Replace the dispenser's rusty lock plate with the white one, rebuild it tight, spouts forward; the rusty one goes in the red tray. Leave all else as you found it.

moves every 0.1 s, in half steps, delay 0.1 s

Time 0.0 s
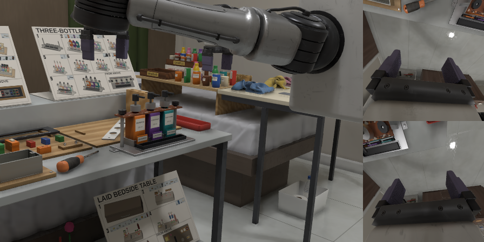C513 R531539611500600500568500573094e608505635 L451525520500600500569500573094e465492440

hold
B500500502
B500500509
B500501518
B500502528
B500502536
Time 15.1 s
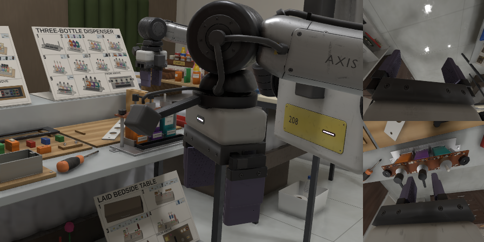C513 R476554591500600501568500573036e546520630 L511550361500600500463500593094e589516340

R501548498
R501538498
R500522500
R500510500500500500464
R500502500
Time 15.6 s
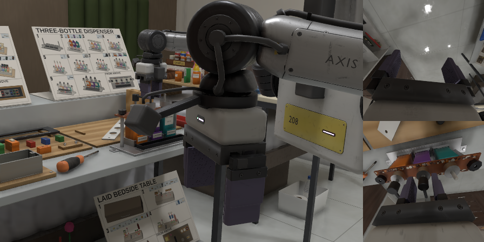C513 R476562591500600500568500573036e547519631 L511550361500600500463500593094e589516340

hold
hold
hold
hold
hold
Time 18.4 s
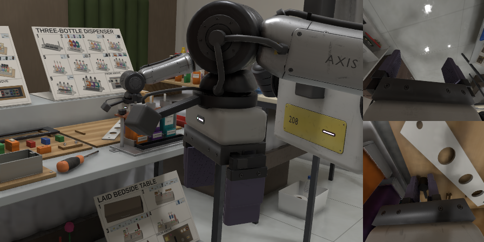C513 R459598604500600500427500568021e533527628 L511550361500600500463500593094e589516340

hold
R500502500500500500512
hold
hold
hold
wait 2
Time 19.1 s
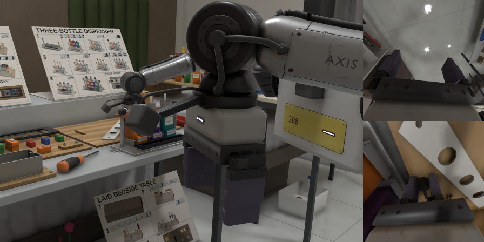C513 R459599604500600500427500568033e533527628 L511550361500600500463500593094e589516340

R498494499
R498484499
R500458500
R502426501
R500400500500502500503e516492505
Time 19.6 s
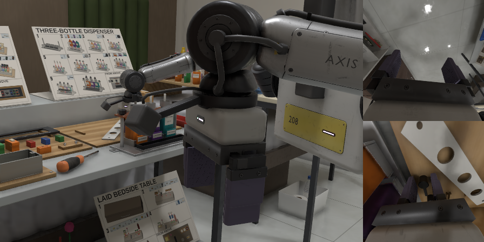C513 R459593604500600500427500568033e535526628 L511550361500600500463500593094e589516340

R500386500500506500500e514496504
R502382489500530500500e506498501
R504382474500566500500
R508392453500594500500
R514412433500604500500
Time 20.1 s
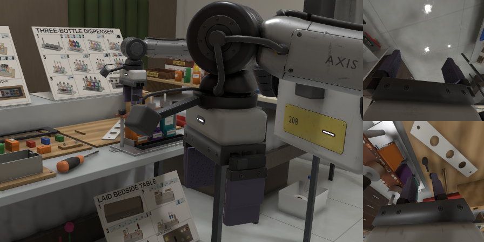C513 R460563601499600500452499588036e536525628 L511550361500600500463500593094e589516340

R518438422498606499500
R518468419498606499500
R515490427498606499500
R512500444498598499500
R508506465500584500500
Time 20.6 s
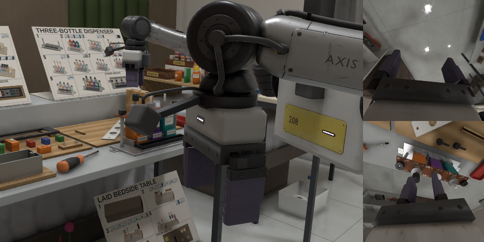C513 R464552582500600500543500590036e529527626 L511550361500600500463500593094e589516340

R503528483500552500500
R500546496
R502548501
R502538501
R500524500500500500500
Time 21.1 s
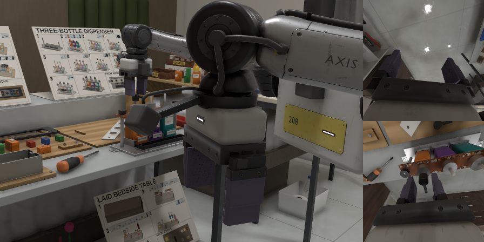C513 R465560579500600500568500573036e530527626 L511550361500600500463500593094e589516340

R498510499500500500464
hold
R500500500
hold
hold
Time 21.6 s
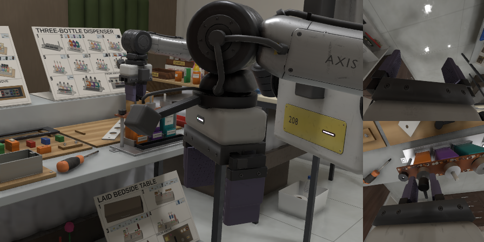C513 R465562579500600500568500573022e530527626 L511550361500600500463500593094e589516340

hold
hold
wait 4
Re501490498
hold
Re504478498
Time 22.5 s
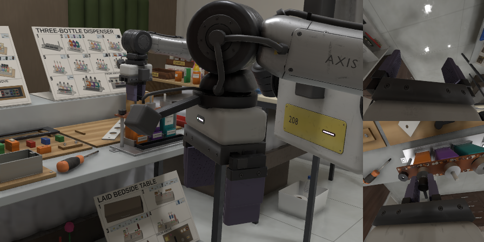C513 R465562579500600500568500573021e530526626 L511550361500600500463500593094e589516340

hold
Re504478500
Re504476500
Re504470498
Re505468496
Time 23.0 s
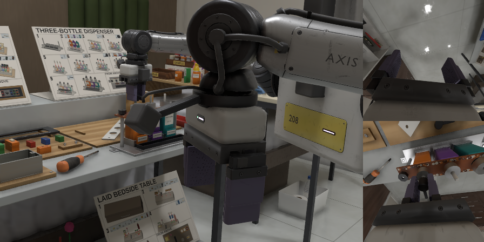C513 R465562579500600500568500573021e531521626 L511550361500600500463500593094e589516340

Re503466495
Re503466495
hold
hold
hold
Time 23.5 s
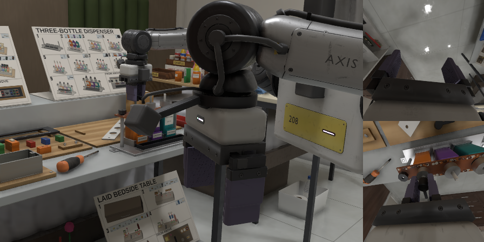C513 R465562579500600500568500573021e532514625 L511550361500600500463500593094e589516340

hold
R500490500e501486498 L500490500e500492500
R500474500e501470498 L500474500e500476500
R500456500e500458500 L500458500e500462500
R499442502e500452500 L499448502e500452500
R499444502e500452500 L500448500e500450500
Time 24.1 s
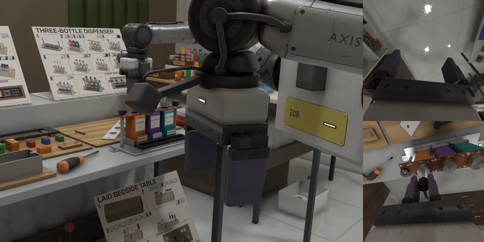C513 R465554579500600500568500573021e532506625 L511542361500600500463500593094e589509340

R500450500e500454500 L500450500e500450500
R501452498e500454500 L501450498e500452500
R500458500e500454500 L500456500e500456500
R500468500e500456500 L500468500e501460498
Re500474500
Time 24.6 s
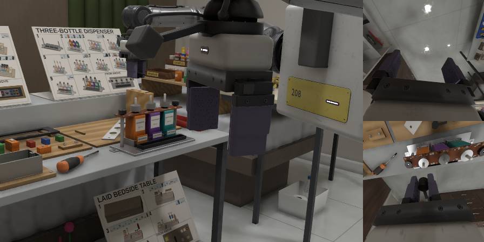C513 R465543579500600500568500573021e532494625 L511530361500600500463500593094e589497340

L500498500
hold
hold
hold
hold
Re498518503
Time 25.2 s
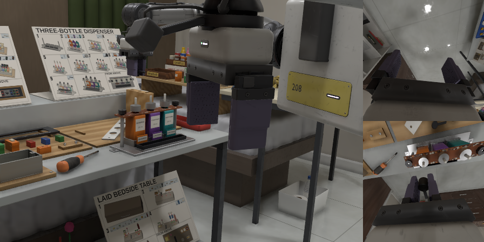C513 R465542579500600500568500573021e532493625 L511530361500600500463500593094e589497340

Re495534504
Re494542506
Re495534504
Re494526501
Re494528501
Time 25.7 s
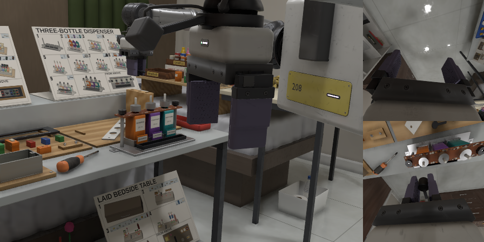C513 R465542579500600500568500573021e531501626 L511530361500600500463500593094e589497340

hold
R500498500e497516501
Re494522501
hold
Re496510500
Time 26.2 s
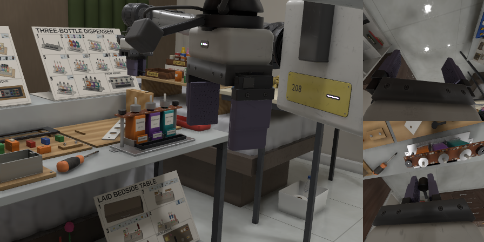C513 R465542579500600500568500573021e530506626 L511530361500600500463500593094e589496340

hold
Re497514501
hold
Re496514500 Le501502498
hold
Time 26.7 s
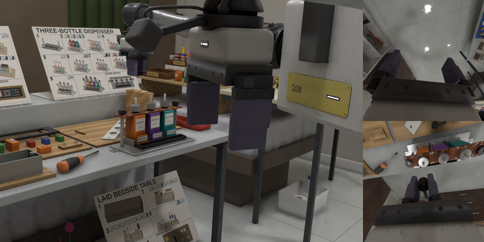C513 R465542579500600500568500573021e530509626 L511530361500600500463500593094e589497340

hold
R500502500e497512498 Le498500499
Re496512500
hold
hold
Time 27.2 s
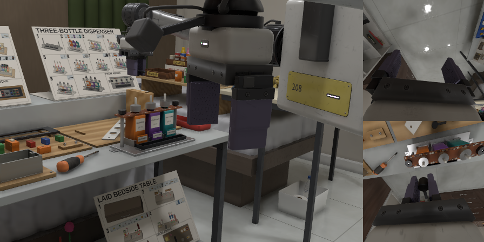C513 R465542579500600500568500573021e529511626 L511530361500600500463500593094e589497340

hold
R503500502
R510500506500496500500
R528500520500490500500e530508512 Le500498500
R544500535500482500500
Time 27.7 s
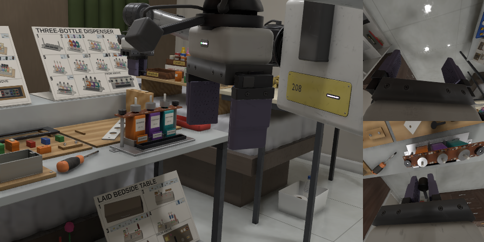C513 R467542581500600501566500575021e532512627 L511530361500600500463500593094e589497340

R563500546498472499500
R577500558499460497500
R584502562501446498500
R586508563500434500500
R586526563500426500500
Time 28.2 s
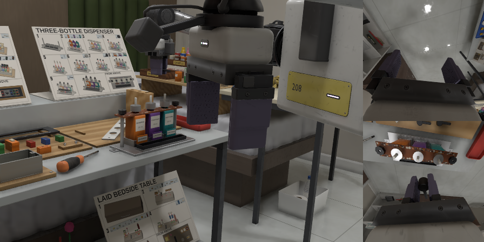C513 R486543595500600500531500595021e557514633 L511530361500600500463500593094e589497340

R586548563500422500500
R587576564501420498500
R587596564501424498500
R586604563500432500500e612514476
R584604562500442500500e602514472
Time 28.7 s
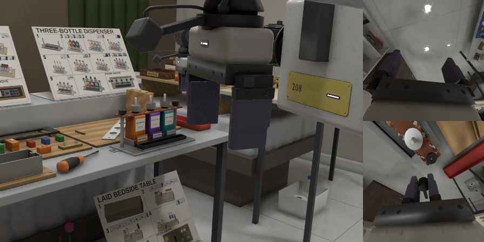C513 R507560610501600500470500595021e583515631 L511530361500600500463500593094e589497340

R577604558500456500500e584514472
R567604551500468500500e565518475
R547604534500478500500e529504488
R528600520502488501500e493476503
R513584510e474470512
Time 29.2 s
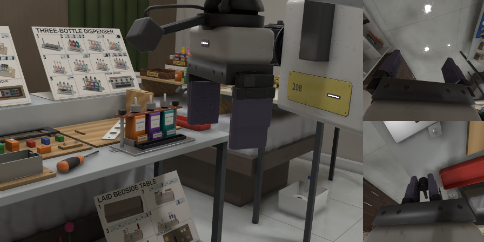C513 R524590623500600500441500581021e601517626 L511530361500600500463500593094e589497340

R504562505500498500500e472490511
R500538500
R499520497
R500508500
R499504502
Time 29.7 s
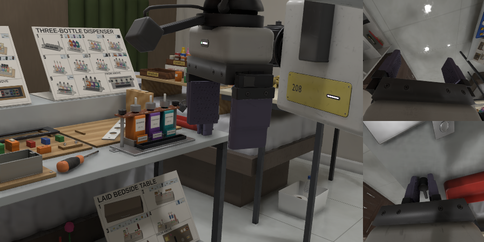C513 R524600623500600500440501580021e596516628 L511530361500600500463500593094e589497340

hold
hold
hold
R500500500500500500512
hold
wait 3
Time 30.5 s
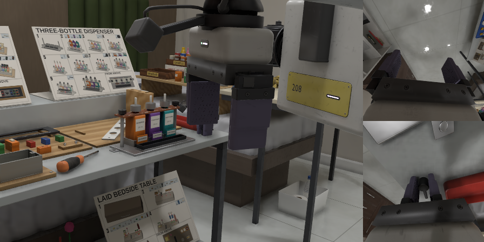C513 R524600623500600500440500580033e596516628 L511530361500600500463500593094e589497340

hold
R500496500500508500500e497494501
R500486500500520500500e495474504
R498460499500546500500e503466499 Le500500500
R497426498500580500500e520474491
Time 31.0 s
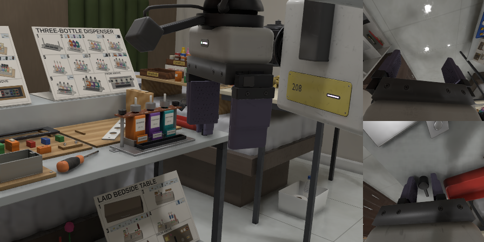C513 R524597623500600500454500589033e596512628 L511530361500600500463500593094e589497340

R490400494500604500511e525482490 Le500498500
R480388487500612500500e516484493
R465384480500614500500e494482501
R448380474500616500500e468482510
R434388466500614500500e446484518
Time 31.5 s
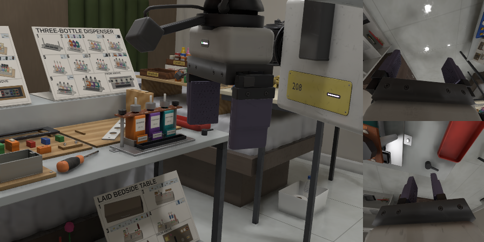C513 R517568620500600500549500587042e597507627 L511530361500600500463500593094e589497340

R427400459500612500500e425486522
R422424456498612499500e415484522
R419456456498610499500e407488520
R422482458500610500500e406494514
R430494461500612500500e414502510
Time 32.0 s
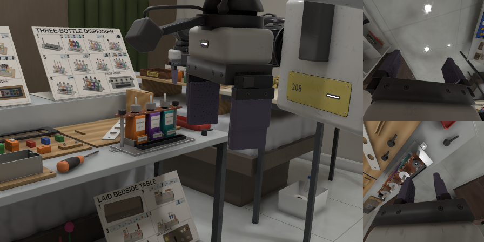C513 R498551609501600500600499507044e576504632 L511530361500600500463500593094e589497340

R443500467500612500500e430506506
R457500475500606500500
R472502485500588500500
R485500493499550502500
R493508496501518503500
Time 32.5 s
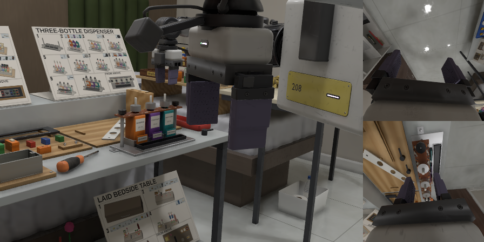C513 R488551603501600500574499433044e564504633 L511530361500600500463500593094e589497340

R499526497502504501500
R501548498
R500572500e493504500
R500580500e490510501
R500562500
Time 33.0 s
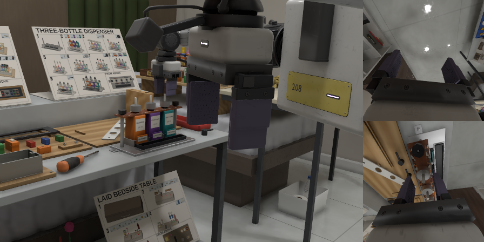C513 R487565603501600500573500431044e562505633 L511530361500600500463500593094e589497340

R500536500
R500518500
R500506500500500500460
R500502500500500500460
R500500500500500500460
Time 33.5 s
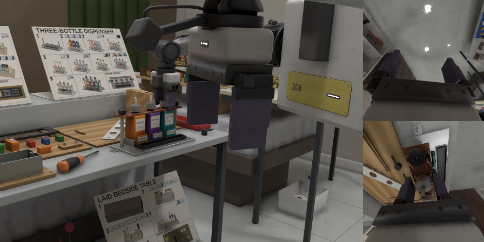C513 R487570603500600500573500431044e561505633 L511530361500600500463500593094e589497340

hold
R500500500500500500461
hold
hold
hold
R500500500500452500500
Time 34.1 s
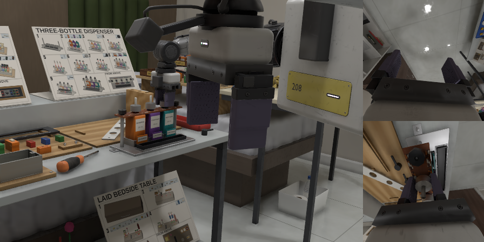C513 R487570603500600500573500431033e561505633 L511530361500600500463500593094e589497340

R500500500500402500500e500498500
R500500500498378499500
R500500500498378499500e500500500
R501500498500378500500
R501500498500378500500e500506500
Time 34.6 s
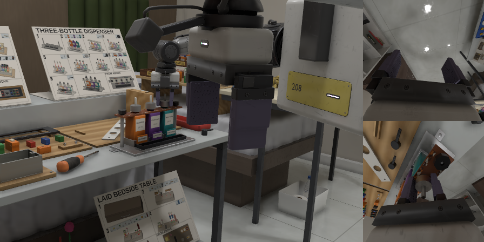C513 R487570603500600500597500523033e561504633 L511530361500600500463500593094e589497340

R501500498498378499500
R500500500498378499500
R502500501500376500500e498502499
R503500499500378500500
R501500498500378500500
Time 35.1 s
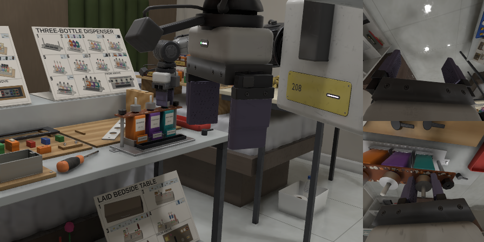C513 R487570603500600500524500597033e561505633 L511530361500600500463500593094e589497340

R501500498500376500500e500500500
R503500499500378500500
R503500499500378500500
R502500501498376499500e498498499
R502500501499376497500
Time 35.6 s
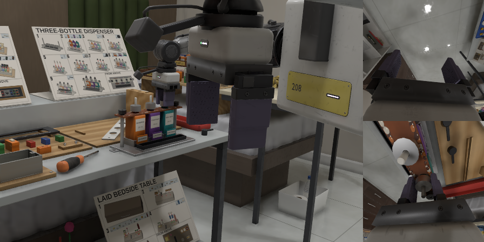C513 R487570603500600500424500565033e561504633 L511530361500600500463500593094e589497340

R503500499500378500500e498502499
R503500499500378500500
R502500501501376498500e502502501
R502500501501378498500
R502500501499378497500e502502501
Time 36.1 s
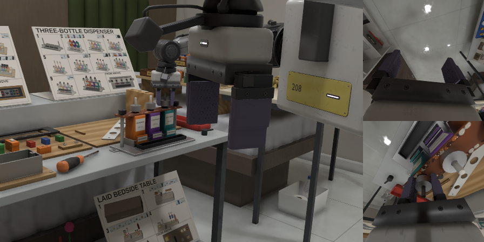C513 R487570603500600500408500461033e561504633 L511530361500600500463500593094e589497340

R502500501499378497500
R502500501501378498500
R500500500500376500500e502500501
R500500500500376500500
R500500500500386500510
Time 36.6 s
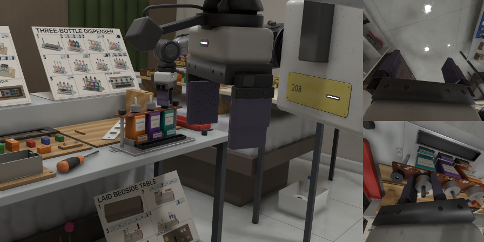C513 R487570603500600500493500400033e561504633 L511530361500600500463500593094e589497340

R500500500500426500507e502502501
hold
hold
R500500500501500498500
R500500500
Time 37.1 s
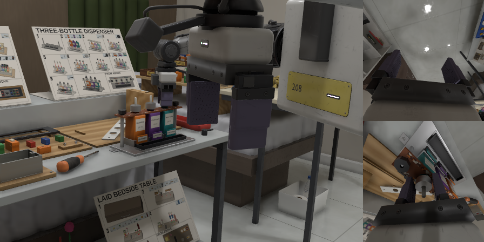C513 R487570603500600500525500403040e561504633 L511530361500600500463500593094e589497340

R500500500500508500500
R502500501500546500500
R502500501500590500500
R500500500500612500500e500504500
R498500499500616500500
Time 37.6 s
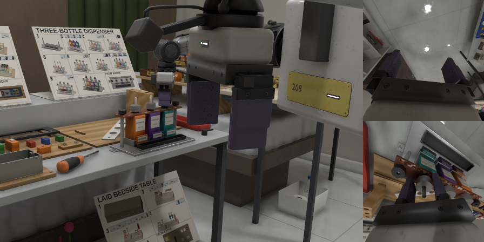C513 R487570603500600500473500404040e561504633 L511530361500600500463500593094e589497340

R499500497500616500500
R500500500500616500500e500502500
R500500500500616500500
R500500500500616500500
R500500500501616498500e502500501
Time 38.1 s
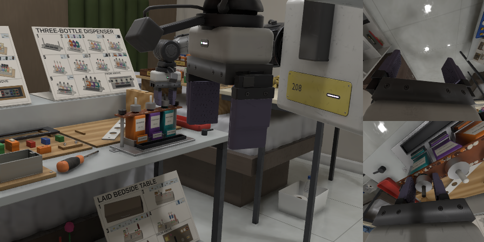C513 R487570603500600500403500475040e561504633 L511530361500600500463500593094e589497340

R500500500501616498500
R500500500500616500500e500504500
R500500500500616500500
R500500500500616500500e500504500
R500500500500616500500
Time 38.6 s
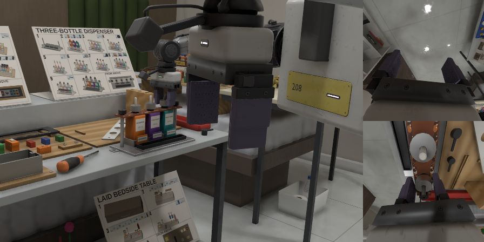C513 R487570603500600500429500571040e561504633 L511530361500600500463500593094e589497340

R500500500500618500500
R502500501501618498500e502504501
R500500500500616500500
R498500499500616500500
R500500500500616500500
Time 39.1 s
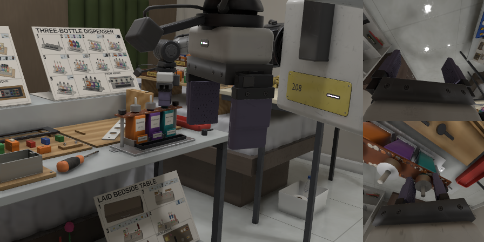C513 R487570603500600500527500596040e561504633 L511530361500600500463500593094e589497340

R500500500500608500460e500502500
R500500500500570500500
R500500500500528500500
hold
hold
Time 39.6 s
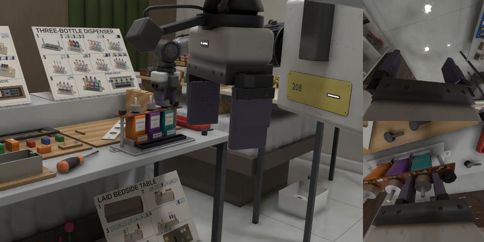C513 R487570603500600500571500570034e561505633 L511530361500600500463500593094e589497340

hold
R500500500500492500500
R500500500500454500500
R500498500500412500500e500502500
R500498500500388500500
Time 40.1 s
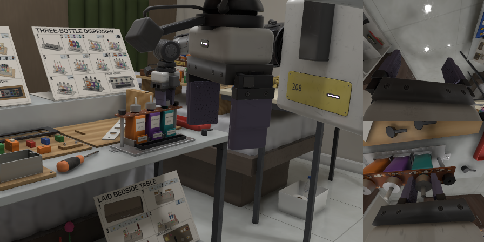C513 R487570603500600500546500589033e561504633 L511530361500600500463500593094e589497340

R500498500500384500500
R500498500500384500500e498498499
R500498500500382500500
R500498500500382500500e500506500
R500498500500382500500
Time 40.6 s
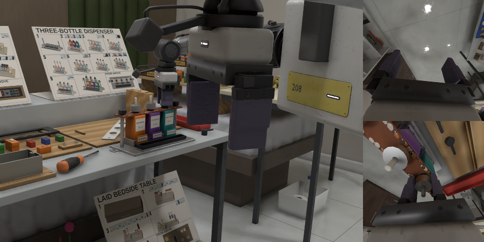C513 R487570603500600500446500584033e561504633 L511530361500600500463500593094e589497340

R501498498498384499500
R501500498498384499500e500500500
R501500498500384500500
R501498498500384500500
R503498499499384497500e502504501
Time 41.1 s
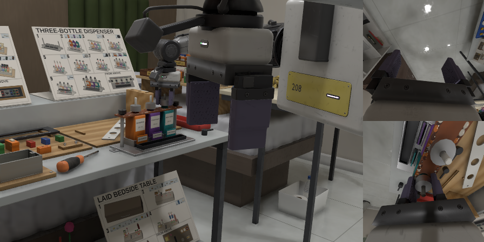C513 R487569603499600500400500495033e561504633 L511530361500600500463500593094e589497340

R500498500499384497500
R500498500498382499500
R502498501500384500500
R503498499500384500500e504502500
R503500499500384500500
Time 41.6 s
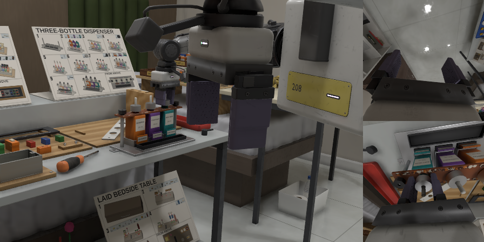C513 R487569603500600500454500411033e561504633 L511530361500600500463500593094e589497340

R500498500501384498500
R500498500501390498510e497502501
R502500501500428500507
hold
hold
